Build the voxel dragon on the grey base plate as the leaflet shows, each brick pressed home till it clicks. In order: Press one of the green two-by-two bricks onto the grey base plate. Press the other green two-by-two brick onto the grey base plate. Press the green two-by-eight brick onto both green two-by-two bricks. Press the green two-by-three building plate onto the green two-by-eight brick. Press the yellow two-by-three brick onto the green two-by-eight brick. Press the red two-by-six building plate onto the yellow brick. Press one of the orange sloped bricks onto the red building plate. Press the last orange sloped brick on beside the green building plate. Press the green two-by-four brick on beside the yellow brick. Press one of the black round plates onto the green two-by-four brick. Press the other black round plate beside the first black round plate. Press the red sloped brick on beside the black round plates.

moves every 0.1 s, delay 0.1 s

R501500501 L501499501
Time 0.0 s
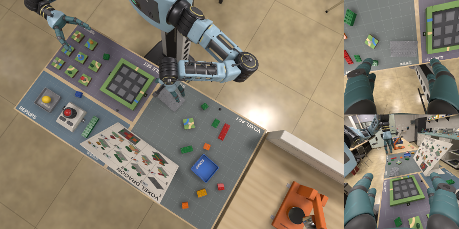C581 R394705370574530439434511426112t519434631i519566631m481566631r481434631e380727465 L496718314500600500427500568112t519566631i519434631m481434631r481566631e568686325

R500497501 L500497501
R500490501e500491499 L500490501e499490499
R500480501e500481499 L500481501e499481499
R501471501e500472499 L501471501e500472500
R501466502e499468499 L501466501e499468499
R501465502e499468499 L501465502e499468499
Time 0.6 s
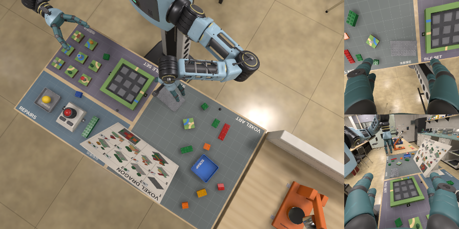C581 R394700370574530439434511426112t519434631i519566631m481566631r481434631e380722465 L496713314500600500427500568112t519566631i519434631m481434631r481566631e568682325

R500468501e499469499 L500468501e499469499
R500474501e501472501 L500474501e500471500
R500483501e502480501 L500483501e501479501
R501492501e501489501
L501497501
